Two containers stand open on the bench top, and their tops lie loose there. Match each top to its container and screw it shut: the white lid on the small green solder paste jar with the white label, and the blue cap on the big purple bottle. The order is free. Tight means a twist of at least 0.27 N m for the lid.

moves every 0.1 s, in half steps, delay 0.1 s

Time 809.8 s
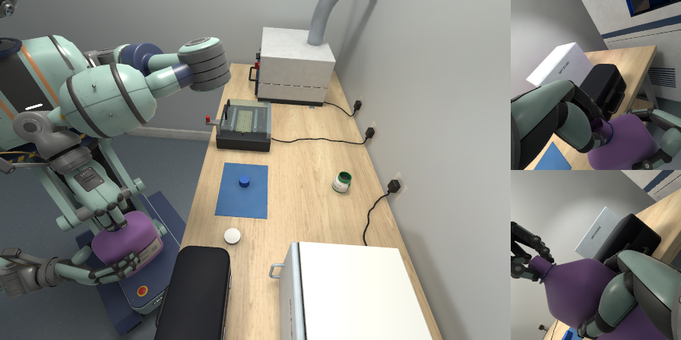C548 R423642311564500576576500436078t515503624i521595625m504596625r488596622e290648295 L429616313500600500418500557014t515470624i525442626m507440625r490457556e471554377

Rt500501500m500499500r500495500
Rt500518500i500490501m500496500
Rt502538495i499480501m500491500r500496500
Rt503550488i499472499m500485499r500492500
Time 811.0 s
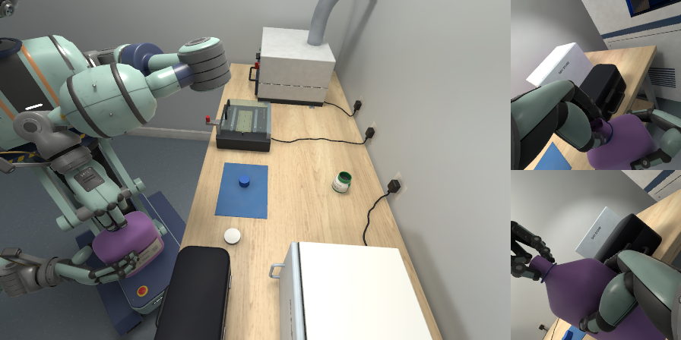C548 R423642311564500577577500436069t515508625i520592626m504593625r487592621e290648295 L429616313500600500418500557015t515470625i525441626m507440625r490457556e471554377

R498496502 L498494502
L496492502i500499500m500499500
Lt501500500i500499500
L496492504t500503500i500497500m500497500
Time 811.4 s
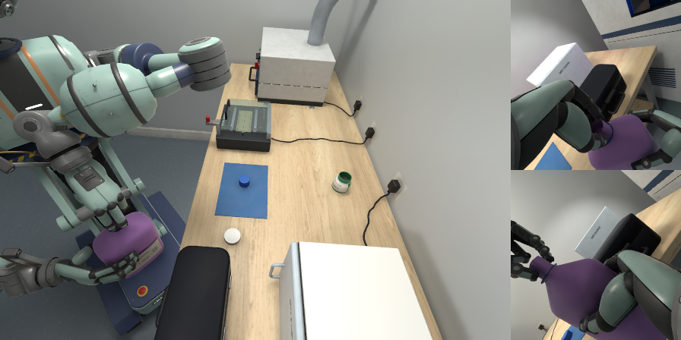C548 R423642311564500576576500436069t515508625i520592626m503593625r487592621e290648295 L429616313500600500418500557018t514472625i525439626m507438626r490457556e471554377

L500480504t500506499i500492499m500493499r500501503
L508466506t500508499i499490499m499490499r500501505
L524454512t500508499i499489499m499490499r500501506
L542452520t500509500i499489500m500490500r500501506
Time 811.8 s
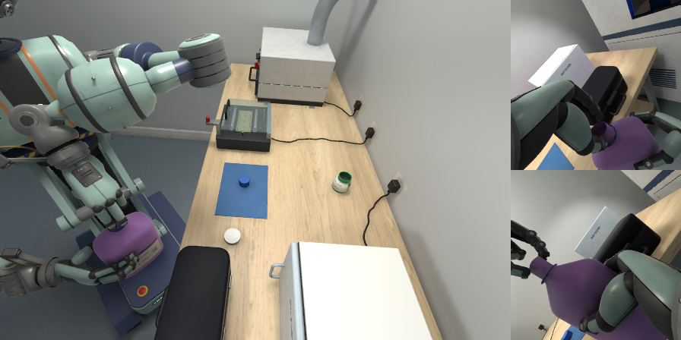C548 R423642311564500576576500436069t515508625i520592626m503593625r487592621e290648295 L430611314500600500418500557032t515478624i524431626m507430625r490458559e472551381

L562466532t500510500i500489500m500490500r500501505
L578484542t500511500i500489500m500489500r500501504e538514586
L586504550t500510500i500490500m500490500
L586516554500498498500
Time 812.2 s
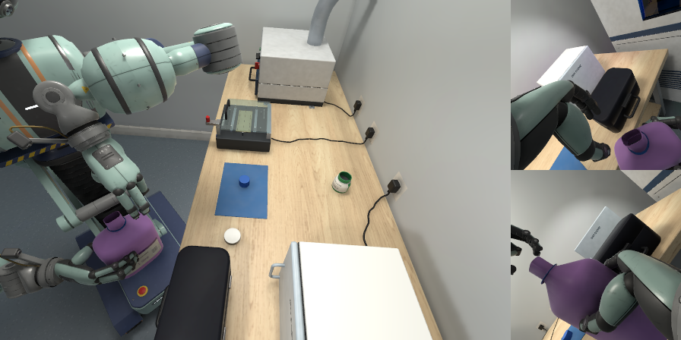C548 R423642311564500576576500436069t515508625i520592626m503593625r487592621e290648295 L447606322499600499418500557060t514491624i524416626m506416625r490459566e480552398

L580526560t501503500
L576532562
L572538564500498500500e516544592
L568540566e508542590
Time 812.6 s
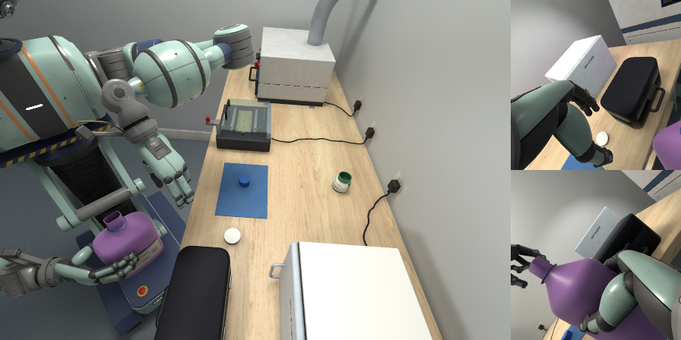C548 R423642311564500576576500436069t515508625i520592626m503593625r487592621e290648295 L463613334500600500417500556066t515494624i524413626m506413625r490459566e485561420

L564542568e502544590
L560546570500498498500e496546586
L558546572
L556550574500498500500
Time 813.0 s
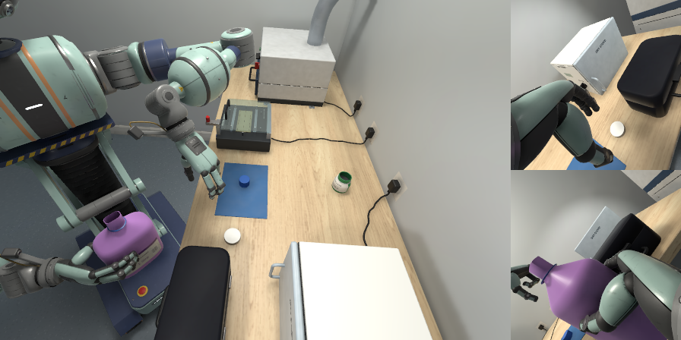C548 R423642311564500576576500436069t515508625i520592626m503593625r487592621e290648295 L476623348500600500417500555066t515494624i524413626m506413625r490459566e484570441

L552550576500498500500
L548552578
L544552578
L540554580500498500500
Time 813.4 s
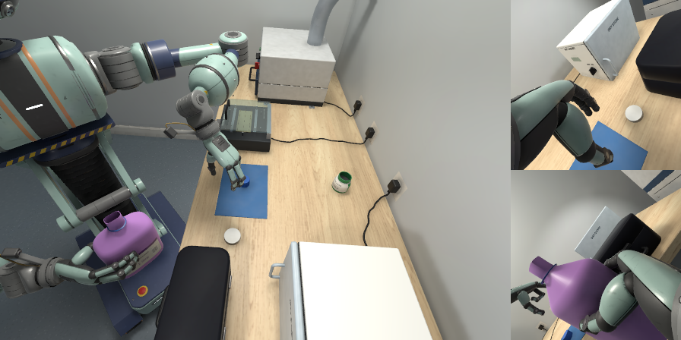C548 R423642311564500576576500436069t515508625i520592626m503593625r487592621e290648294 L486633362500600500416500555066t515494624i524413626m506413625r490459566e477578462

L536554580
Rt503547487i501472498r500491501 L532556578
L526554572
L518550562500498500500
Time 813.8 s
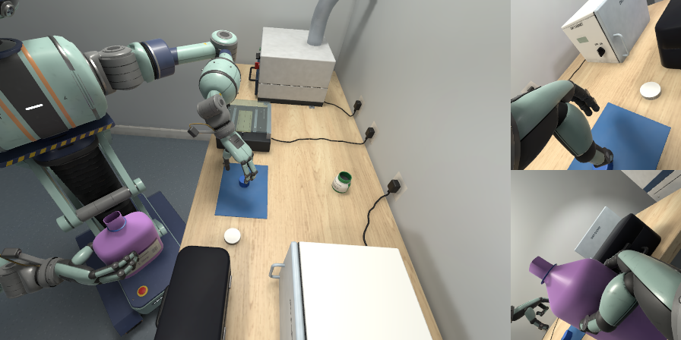C548 R423642311564500576576500436070t514508625i520592626m503593625r487592621e290648294 L493645378499600500416500554066t515494624i524413626m506413625r490459566e466583477

L512548548
L508542534
L502526520
hold
